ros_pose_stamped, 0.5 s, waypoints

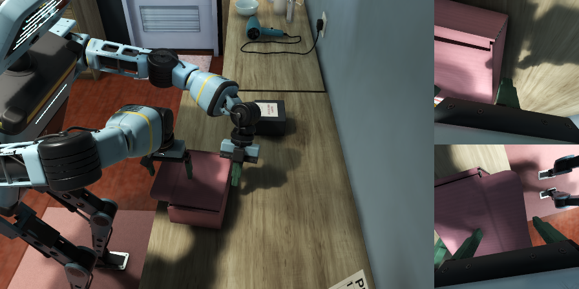R 464 -1 89, 6 0 -100, -100 2 -6, 107. L 656 21 56, -7 -50 -86, 100 -6 -5, 0. Base. Camera 746 -685 914, -14 70 -70, 99 17 -3
right_pose: {position: {x: 0.4639, y: -0.0006, z: 0.0886}, orientation: {x: -0.701, y: 0.712, z: -0.020, w: 0.021}}
right_gripper: {position: 0.1073}
left_pose: {position: {x: 0.6561, y: 0.0206, z: 0.0560}, orientation: {x: 0.697, y: 0.667, z: -0.208, w: 0.162}}
left_gripper: {position: 0.0000}
base: {forward: 0.0000, left: 0.0000, turn_left: 0.000}

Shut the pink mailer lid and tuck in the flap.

right_pose: {position: {x: 0.4789, y: -0.0006, z: 0.0858}, orientation: {x: -0.701, y: 0.712, z: -0.029, w: 0.031}}
right_gripper: {position: 0.1076}
left_pose: {position: {x: 0.6438, y: 0.0162, z: 0.0486}, orientation: {x: 0.696, y: 0.667, z: -0.208, w: 0.162}}
base: {forward: -0.0001, left: 0.0000, turn_left: 0.000}
